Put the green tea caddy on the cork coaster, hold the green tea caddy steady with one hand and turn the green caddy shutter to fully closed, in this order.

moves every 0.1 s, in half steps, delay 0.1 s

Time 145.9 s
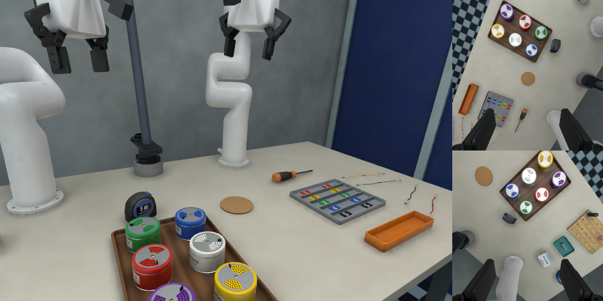C518 R436508374509600499480501402089e334467414 L509498409489599491417496555089e510457519

hold
R505512497501496496500
R515528491501490488500
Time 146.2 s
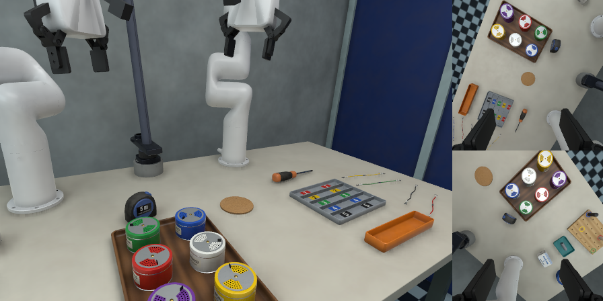C518 R436508374509600499480501402089e334467414 L509498409489599491417496555089e510457519

R525550484503484480500
R535562482504480472500
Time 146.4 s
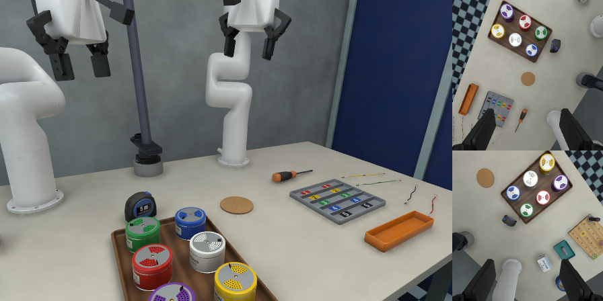C518 R438512372514599500484502401089e333468414 L509498409489599491416496555089e510457519

R538574477505476468500
R538576477505476468500
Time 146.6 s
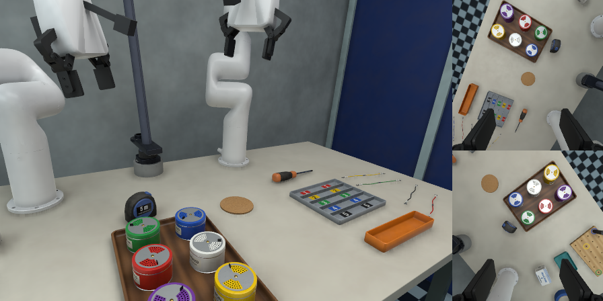C518 R441518370522597503491505401089e331469412 L510498409489599491416496555089e510457519

R540578475504476465500
R539576480504474465500
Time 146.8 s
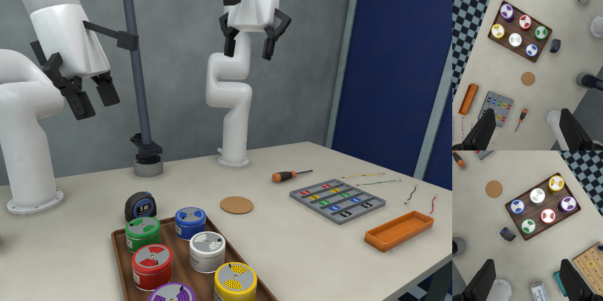C518 R445526368532594507501507400089e329471410 L509498409489599491416496555089e510457519

R532578485504474465500e485518455
R526576493504476465500e481522450
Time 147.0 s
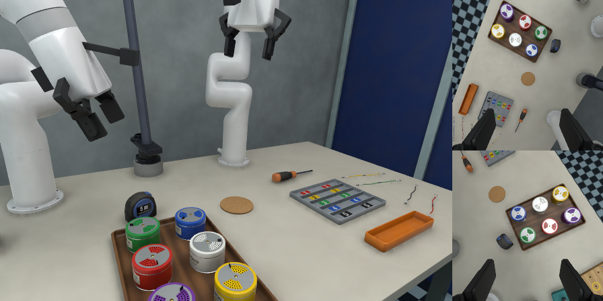C518 R449533366541590512511508401089e328471407 L509498409489599491416496555089e510457519

R516578502504476465500
R510576510504476465500
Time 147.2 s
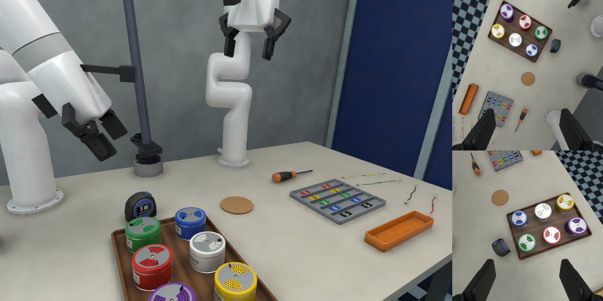C518 R451541365550585517520508402089e327473402 L509498409489599491416496555089e510457519

R506578515504476465500
R506576518504476465500
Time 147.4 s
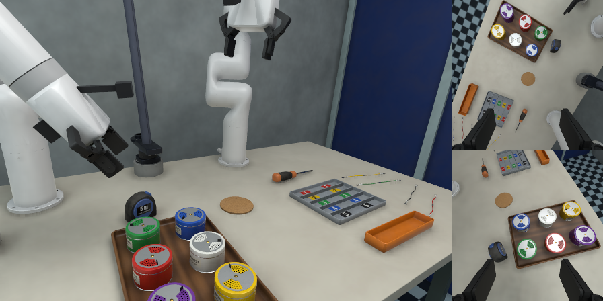C518 R452548366557579523529507405089e325476397 L509498409489599491416496555089e510457519

R505574517505476468500
R505570517503478470500
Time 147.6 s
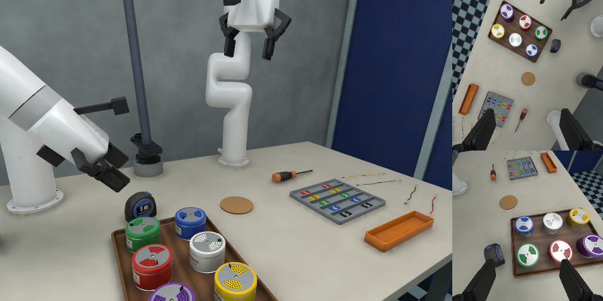C518 R453556368564571530538505407089e323479391 L510498409489599491416496555089e510457519

R507568513503482477500
R509566507502488484500
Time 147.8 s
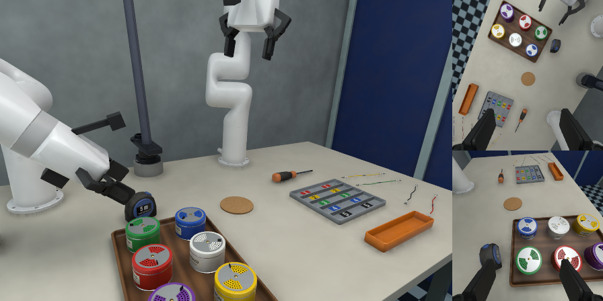C518 R453563370568564536545502411089e322484383 L509498409489599491416496555089e510457519

R512560501501494493500
R510552497
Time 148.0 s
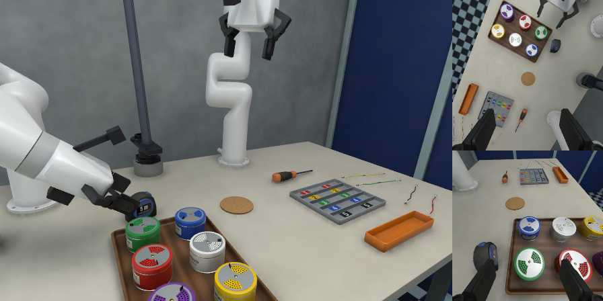C518 R454569370569561539549501413089e323488376 L509498409489599491416496555089e510457519

R507534498498500499500
hold
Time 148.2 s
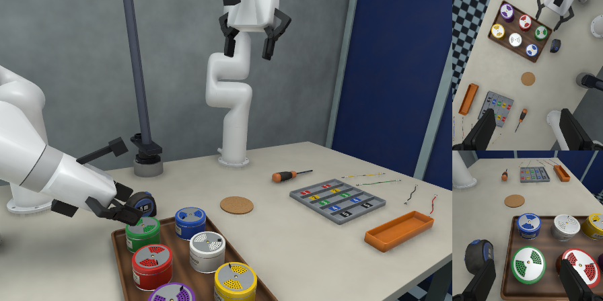C518 R455574370569560539549501413089e326490371 L509498409489599491416496555089e510457519

R500504500
hold
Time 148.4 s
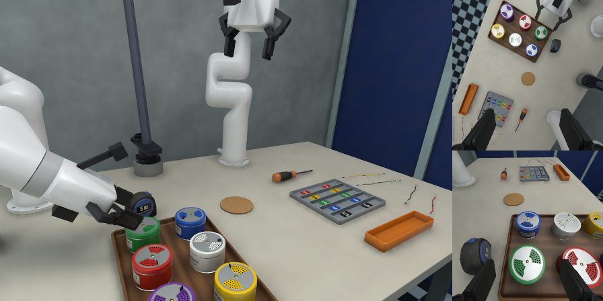C518 R455575370570560539549500413089e326490370 L509498409489599491416496555089e510457519

hold
R509520505500500500492
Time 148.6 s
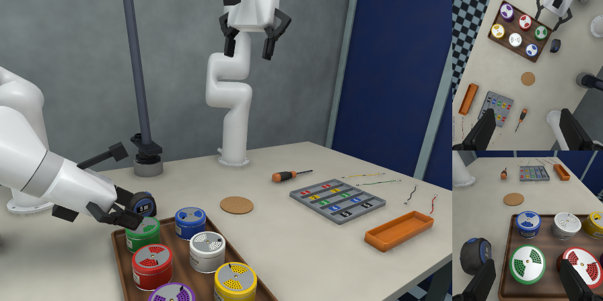C518 R455575370570560539549500413089e327490370 L510498409489599491416496555089e510457519

R517540511
R520554513
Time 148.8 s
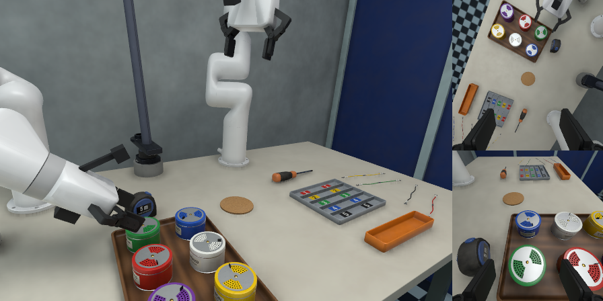C518 R456577370570560539549500413089e327491368 L510498409489599491416496555089e510457519

R518554509
R514546508
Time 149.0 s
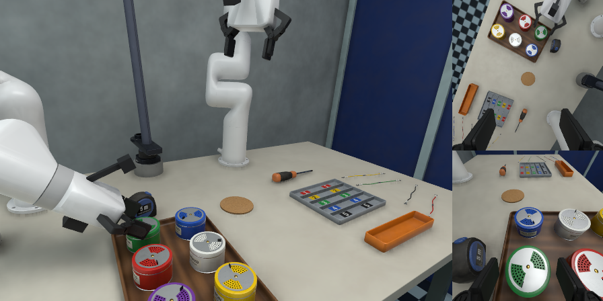C518 R458583372570560540549500413081e331492363 L509498409489599491417496555089e510457519

R511534506
R506520505
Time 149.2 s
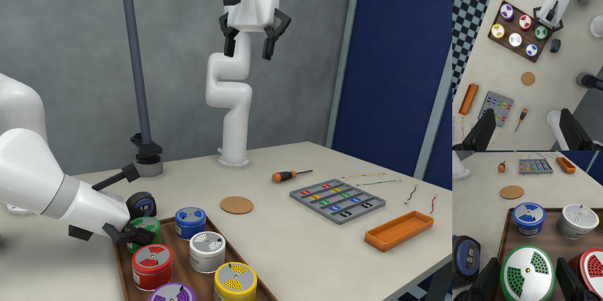C518 R460587372570560539549500413081e335495358 L509498409489599491417496555089e510457519

hold
hold
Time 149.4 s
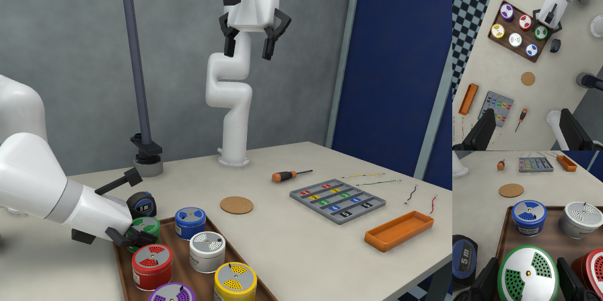C518 R460589373570560539549500413081e337496356 L509498409489599491416496555089e510457519

R500500500499500502460
R500498500500500500460
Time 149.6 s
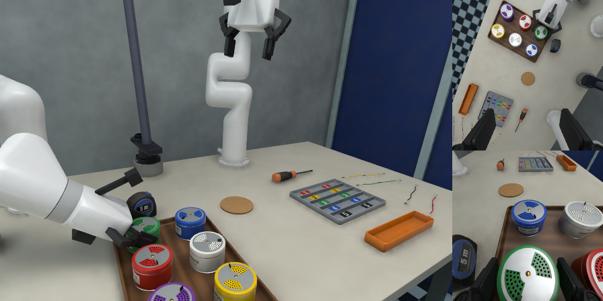C518 R460589373570560539549500413081e337496356 L510498409489599491416496555089e510457519

R500498500500500500460
R498500499500502500460
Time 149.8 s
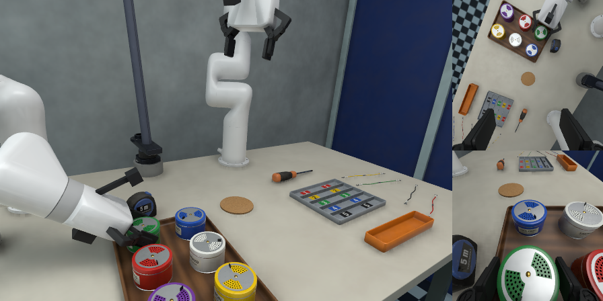C518 R460589373570560539549500413073e337496356 L509498409489599491416496555089e510457519

R500500500500500500460
R500500500500500500490
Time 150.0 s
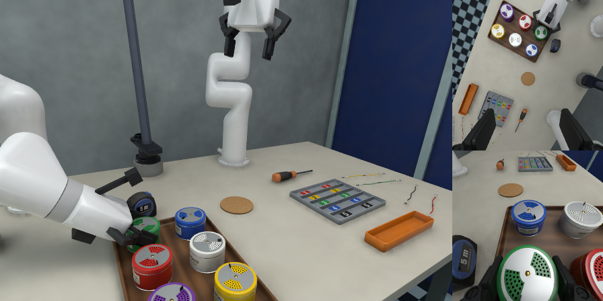C518 R460589373570560539549500413069e337496356 L509498409489599491416496555089e510457519

R500500500500500500490
R500500500500500500490
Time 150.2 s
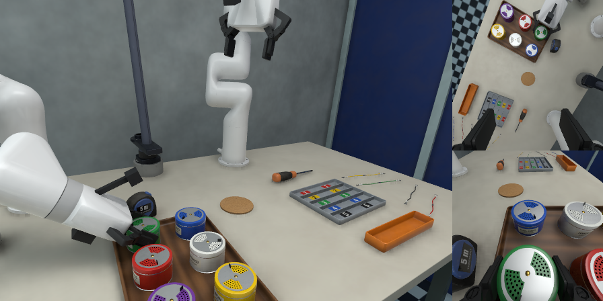C518 R460589373570560539549500413069e337496356 L509498409489599491416496555089e510457519

hold
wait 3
R502476501 L505524507495502503500
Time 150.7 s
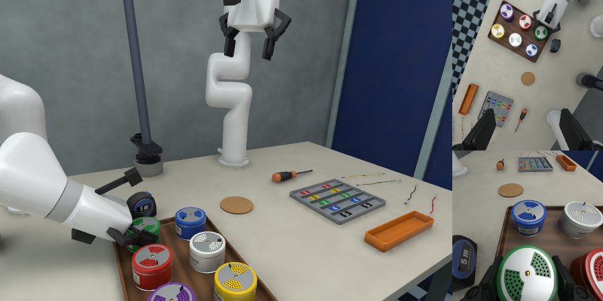C518 R460589373570560539549500413069e337496356 L509498409489599491416496555089e510457519

R505450504 L510550513488504509500
R511420511 L518580522480506515500
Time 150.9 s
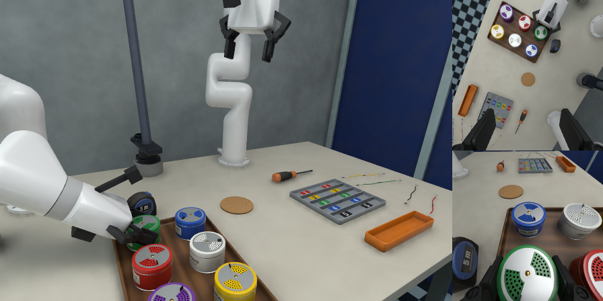C518 R460586373570560539549500413069e337495357 L510501410488599489417496556089e510457520

R520408520 L521594529477508520500
R540416536 L523606533474510520500
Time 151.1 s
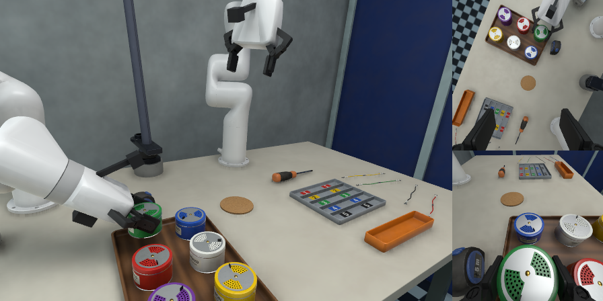C518 R462578374570560539548500413069e335491361 L512509412482597483419495558089e511458526

R559432554 L524610534473510522500
R575450569 L524614534470510522500
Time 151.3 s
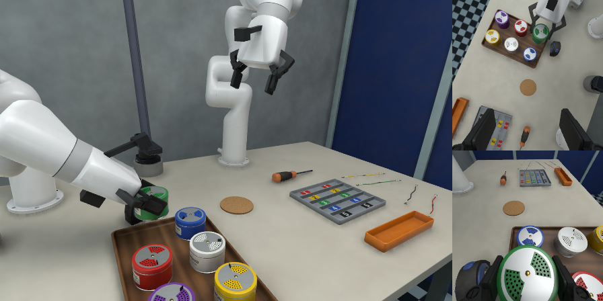C518 R466570378570560539549500413069e334488364 L514519415475594476421494561089e512461533

R582468574 L524612534470510522500
R584486578 L521612534471510521500
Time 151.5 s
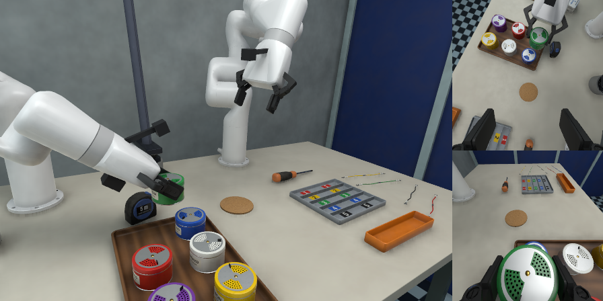C518 R474565385569560539549500413069e341485362 L516530418467589469424494565089e513464540

R584502578498498499500 L521612534473510522500
R580524576 L521614534473510522500
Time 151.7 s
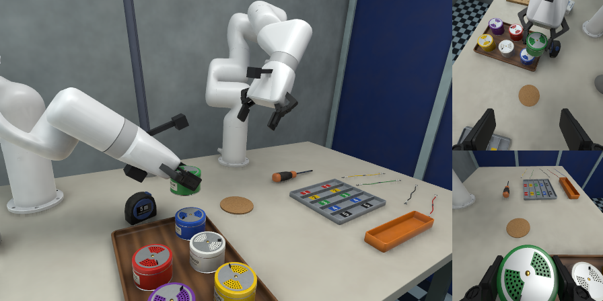C518 R482564393569560540549501413069e352483358 L519541421459583462427495568089e516466544

R579540572 L524612534473508522500
R571550565 L521604532474508520500
